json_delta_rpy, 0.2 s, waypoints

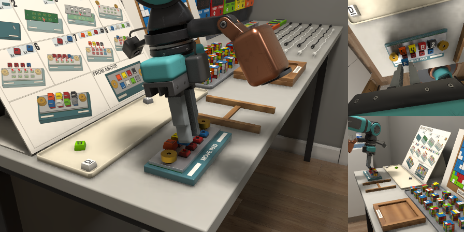R 386 528 64, -18 -10 -98, 44 -90 1, 15. Camera 20 819 293, 74 -54 -40, -59 -81 -1

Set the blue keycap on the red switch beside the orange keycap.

{"arm": {"position": {"x": 0.2, "y": -0.4, "z": -1.7}, "grip": 0.12}}
